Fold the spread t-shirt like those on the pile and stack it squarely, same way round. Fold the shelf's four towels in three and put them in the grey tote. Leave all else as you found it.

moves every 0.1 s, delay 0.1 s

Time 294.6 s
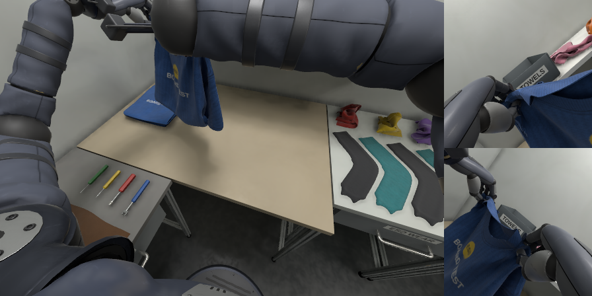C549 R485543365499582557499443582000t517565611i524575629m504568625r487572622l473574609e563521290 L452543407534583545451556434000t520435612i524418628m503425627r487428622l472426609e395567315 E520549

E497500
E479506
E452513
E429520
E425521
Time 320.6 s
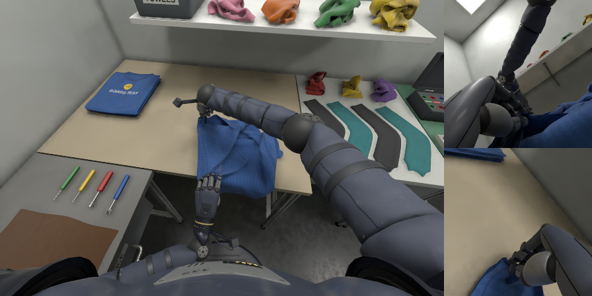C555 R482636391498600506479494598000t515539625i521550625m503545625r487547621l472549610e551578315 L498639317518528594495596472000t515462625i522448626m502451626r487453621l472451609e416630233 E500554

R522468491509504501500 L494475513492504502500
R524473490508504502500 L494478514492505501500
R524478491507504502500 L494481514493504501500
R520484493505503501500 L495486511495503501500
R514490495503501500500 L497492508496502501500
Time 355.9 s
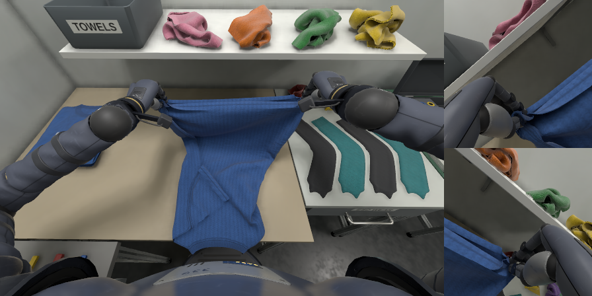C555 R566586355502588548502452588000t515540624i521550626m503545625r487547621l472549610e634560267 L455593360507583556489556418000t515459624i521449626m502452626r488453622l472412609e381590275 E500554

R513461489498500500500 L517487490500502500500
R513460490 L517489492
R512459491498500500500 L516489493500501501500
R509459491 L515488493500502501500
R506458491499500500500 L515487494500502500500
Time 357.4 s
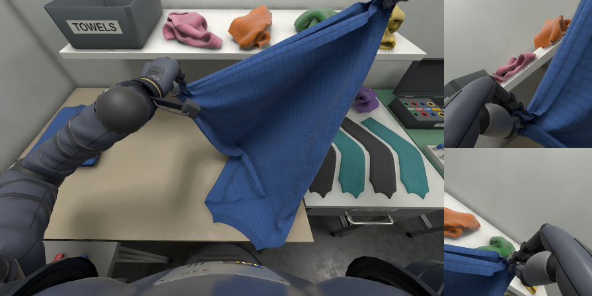C555 R571521340499583555499445583000t515540624i521550626m503545625r487547621l472549610e634542266 L475572351510580559487560421000t515459624i521449626m502452626r488453622l472412609e397590294 E500554

R498492498 L501498500
L500499500
hold
hold
hold
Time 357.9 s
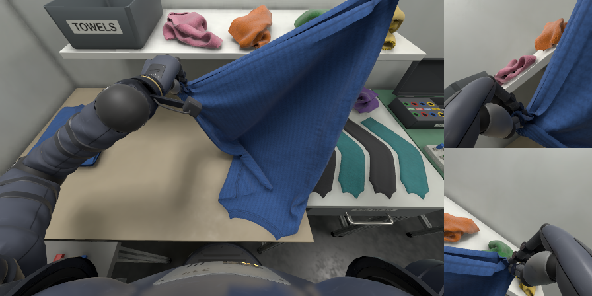C555 R570519340498583556498444583000t515540624i521550626m503545625r487547621l472549610e633540268 L476571351510580560487560421000t515459624i521449626m502452626r488453622l472412609e398590295 E500554

hold
hold
hold
hold
hold
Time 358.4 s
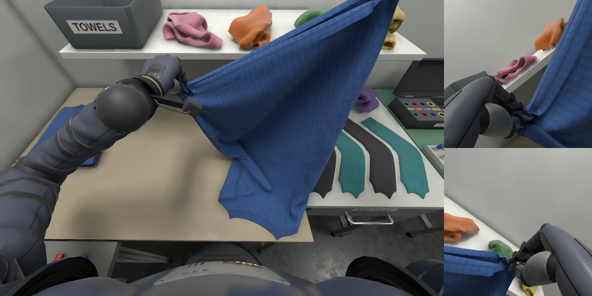C555 R570519340498583556498444583000t515540624i521550626m503545625r487547621l472549610e633540268 L475571351510580560487560421000t515459624i521449626m502452626r488453622l472412609e398590295 E500554

hold
hold
hold
hold
hold
hold
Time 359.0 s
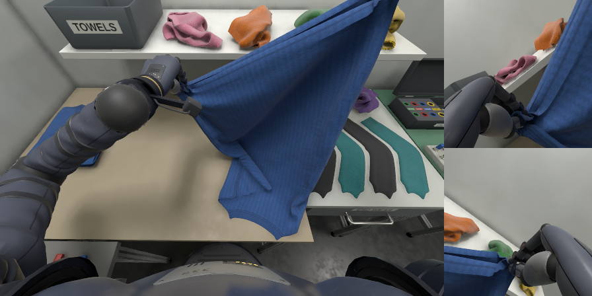C555 R570519340498583556498444583000t515540624i521550626m503545625r487547621l472549610e633540268 L475571351510580560487560421000t515459624i521449626m502452626r488453622l472412609e398590295 E500554

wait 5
R497496500501500500500 L496495499e495493500
R493493500 L491489499
R487489499502500499500 L484482499499500500500
R483486499 L478476499499499500500
R480483499502500500500 L474469498499499500500
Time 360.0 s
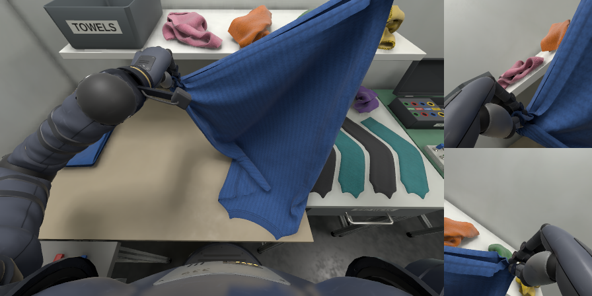C555 R566515340499582558498442582000t515540624i521550626m503545625r487547621l472549610e631539271 L471566350510580559487560421000t515459624i521449626m502452626r488453622l472412609e395586295 E500554

R479481499503500500500 L472465498499499501500
R479480499503500500500 L472463497499498501500
R480481499502500500500 L474463497499498500500
R482481499503500500500 L475462497498499500500
R483481499503500500500 L476462497498499500500
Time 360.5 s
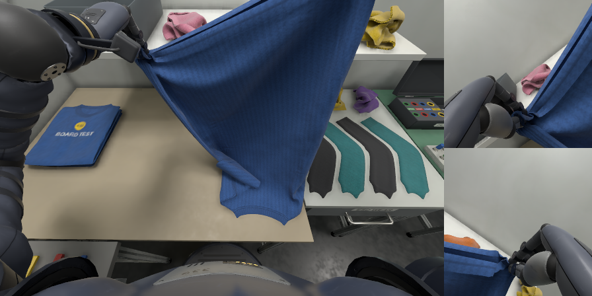C555 R557506340499579561498439579000t515539624i521550626m503545625r487547621l472549610e623530281 L458549349508581558489558420000t515459624i521449626m502452626r488453622l472412609e388575294 E500554

R485482498503500500500e488484507 L478461496
R486482498503500500500 L479461495500498501500
R488482498 L480461495501498501500
R489482498502500501500 L481461495503499500500
R489482498503500500500 L482461495504499499500
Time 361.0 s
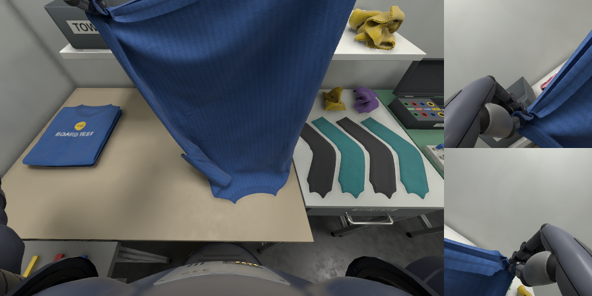C555 R548496339499576565498435576000t515539624i521550625m503545625r487547621l472549610e616522286 L445526347506582557490558419000t515459624i521449626m502452626r488453622l472412609e386562295 E500554

R489482498503500500500 L482460494505499500500
R490482498502500500500 L483459493505499500500
R491483497502500500500 L484458493505498500500
R491483497503500500500 L485458493504498500500
R492483497 L486459492504499500500
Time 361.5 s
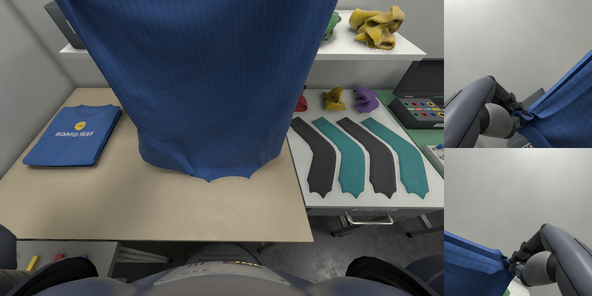C555 R543487338498574568498432574000t515539624i521550625m503545625r487547621l472549610e610516289 L436506344505577563492564423000t515459624i521449626m502452626r488453622l472412609e386550295 E500554

R493483497502500500500 L487458492505499499500
R494483496503500500500 L488458492505499499500
R495485496 L489461492504499500500
R497487497502500500500 L492466493504499500500
R498491498 L494474495503499500500
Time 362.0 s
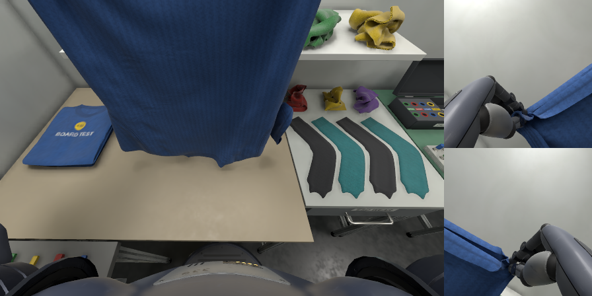C555 R539477337498571571498429571000t515539624i521550625m503545625r487547621l472549610e604510289 L429481340505572570494570429000t515459624i521449626m502452626r488453622l472412609e388536295 E500554

R500494499501500500500 L496483497502499500500
R500496499 L498492498
Re502498497
hold
L500499500
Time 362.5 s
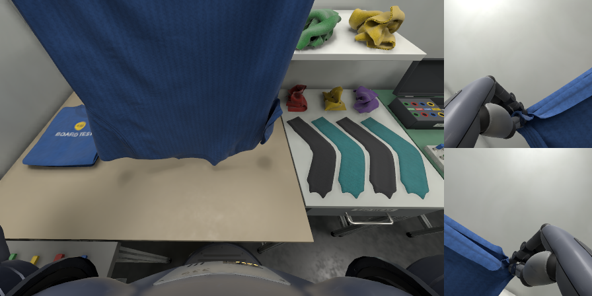C555 R538475336498570572498428570000t515539624i521550625m503545625r487547621l472549610e603508289 L427475339505570571495571430000t515459624i521449626m502452626r488453622l472412609e390531295 E500554

hold
L500500500
hold
hold
hold
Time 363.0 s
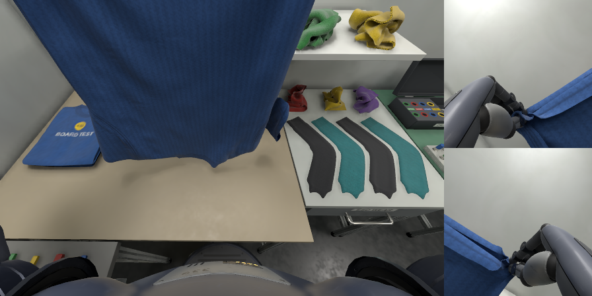C555 R538475336498570572498428570000t515539624i521550625m503545625r487547621l472549610e604508288 L427475339505570571495571430000t515459624i521449626m502452626r488453622l472412609e390531295 E500554

hold
R501500500
hold
hold
hold
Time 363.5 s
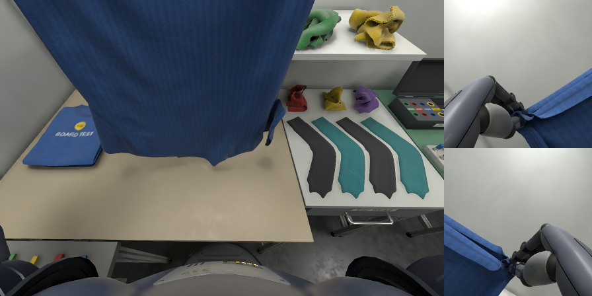C555 R538475337498570572498428570000t515539624i521550625m503545625r487547621l472549610e604508288 L427475339505570571495571430000t515459624i521449626m502452626r488453622l472412609e390531295 E500554

hold
hold
hold
hold
hold
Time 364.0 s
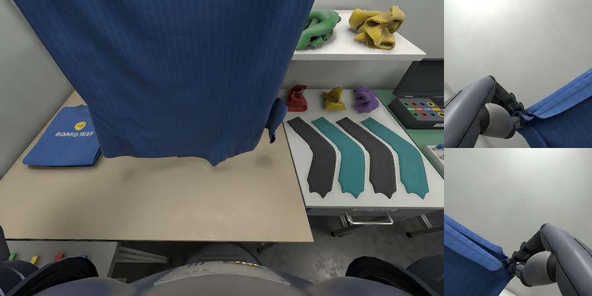C555 R538475337498570572498428570000t515539624i521550625m503545625r487547621l472549610e604508288 L427475339505570571495571430000t515459624i521449626m502452626r488453622l472412609e390531295 E500554

hold
hold
hold
hold
hold
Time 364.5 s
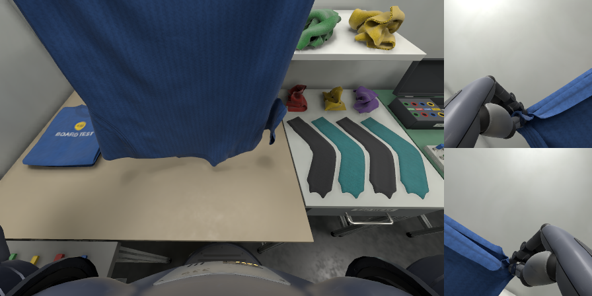C555 R538475337498570572498428570000t515539624i521550625m503545625r487547621l472549610e604508288 L427475339505570571495571430000t515459624i521449626m502452626r488453622l472412609e390531295 E500554

hold
hold
hold
hold
hold
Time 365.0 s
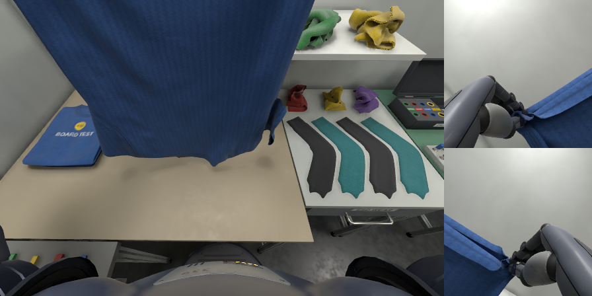C555 R538475337498570572498428570000t515539624i521550625m503545625r487547621l472549610e604508288 L427475339505570571495571430000t515459624i521449626m502452626r488453622l472412609e390531295 E500554

hold
hold
hold
hold
hold
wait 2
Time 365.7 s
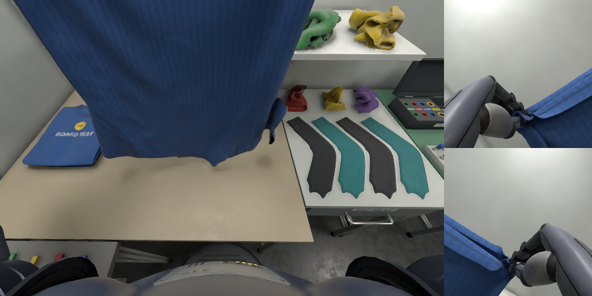C555 R538475337498570572498428570000t515539624i521550625m503545625r487547621l472549610e604508288 L427475339505570571495571430000t515459624i521449626m502452626r488453622l472412609e390531295 E500554

hold
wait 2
B494500500
B482500500
B468500500
B456500500
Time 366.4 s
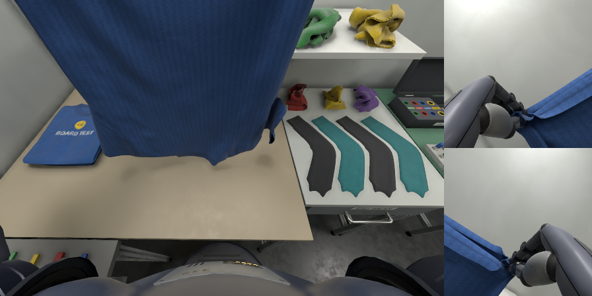C555 R538475337498570571498429570000t515539624i521550625m503545625r487547621l472549610e604508286 L427476339505570571495571430000t515459624i521449626m502452626r488453622l472412609e390531292 E500554

B447500501
B441500501
B438500501
B439500501
B444500501
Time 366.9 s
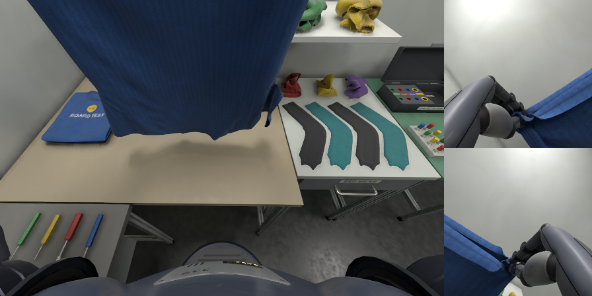C555 R538475336498570572498428570000t515539624i521550625m503545625r487547621l472549610e604508289 L427475339505570571495572430000t515459624i521449626m502452626r488453622l472412609e390531295 E500554

B453500500
B463500500
B476500500
B489500500
R500502506
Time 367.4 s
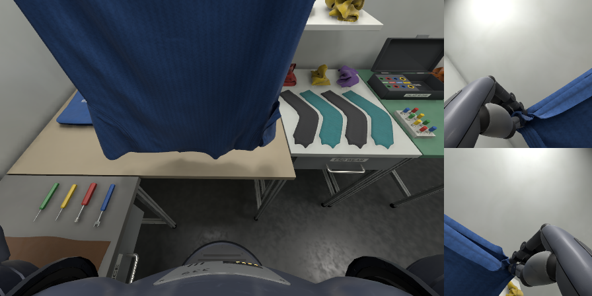C554 R538475336498569572498428569000t515539624i521550625m503545625r487547621l472549610e604509290 L427475339505570572495572431000t515459624i521449626m502452626r488453622l472412609e390531297 E500554

hold
hold
hold
hold
hold
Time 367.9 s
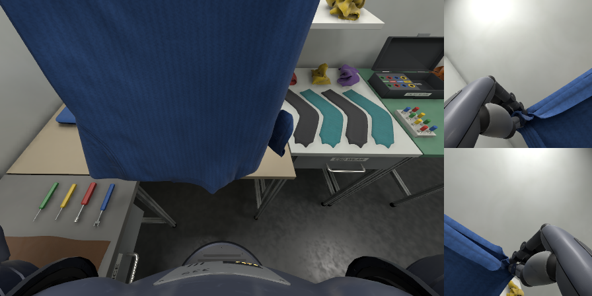C555 R538475337498570572498428570000t515539624i521550625m503545625r487547621l472549610e604508288 L427475339505570571495571430000t515459624i521449626m502452626r488453622l472412609e390531295 E500554

hold
hold
hold
hold
hold
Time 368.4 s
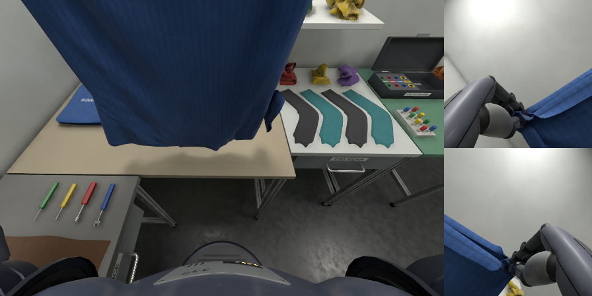C555 R538475337498570572498428570000t515539624i521550625m503545625r487547621l472549610e604508288 L427475339505570571495571430000t515459624i521449626m502452626r488453622l472412609e390531295 E500554

hold
hold
hold
hold
hold
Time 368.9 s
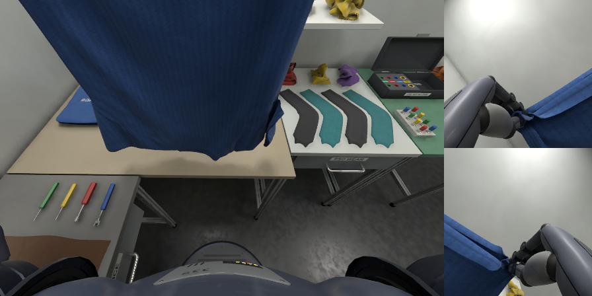C555 R538475337498570572498428570000t515539624i521550625m503545625r487547621l472549610e604508288 L427475339505570571495571430000t515459624i521449626m502452626r488453622l472412609e390531295 E500554

hold
L500500500
hold
hold
hold
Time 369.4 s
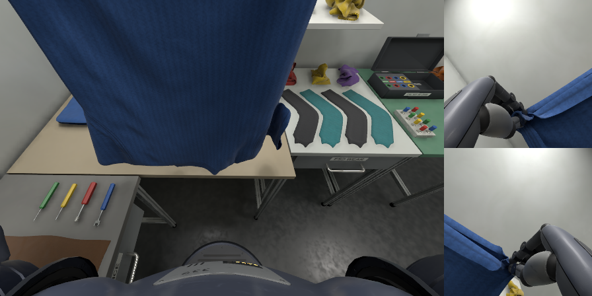C555 R538475337498570572498428570000t515539624i521550625m503545625r487547621l472549610e604508288 L427475339505570571495571430000t515459624i521449626m502452626r488453622l472412609e390531295 E500554

hold
hold
hold
hold
hold
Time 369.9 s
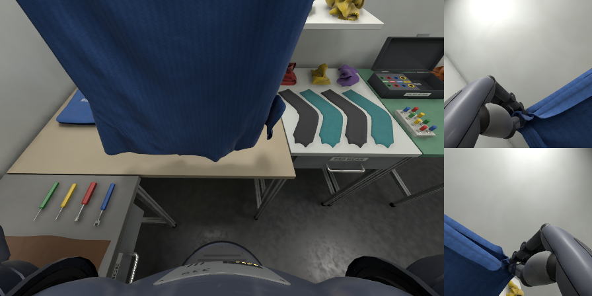C555 R538475337498570572498428570000t515539624i521550625m503545625r487547621l472549610e604508288 L427475339505570571495571430000t515459624i521449626m502452626r488453622l472412609e390531295 E500554

hold
hold
hold
hold
hold
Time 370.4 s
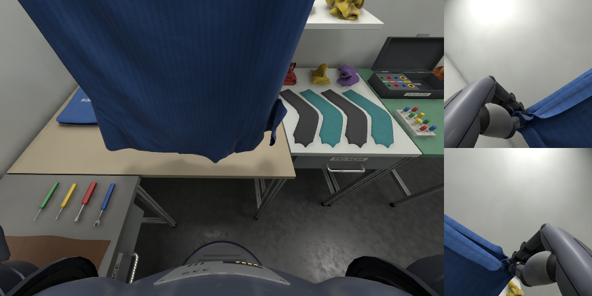C555 R538475337498570572498428570000t515539624i521550625m503545625r487547621l472549610e604508288 L427475339505570571495571430000t515459624i521449626m502452626r488453622l472412609e390531295 E500554

hold
hold
hold
hold
hold
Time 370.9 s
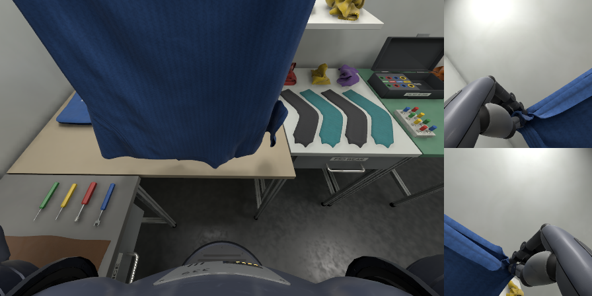C555 R538475337498570572498428570000t515539624i521550625m503545625r487547621l472549610e604508288 L427475339505570571495571430000t515459624i521449626m502452626r488453622l472412609e390531295 E500554

hold
hold
hold
hold
hold
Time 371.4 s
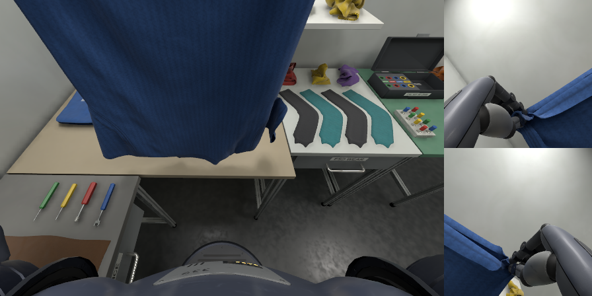C555 R538475337498570572498428570000t515539624i521550625m503545625r487547621l472549610e604508288 L427475339505570571495571430000t515459624i521449626m502452626r488453622l472412609e390531295 E500554

hold
hold
hold
hold
hold
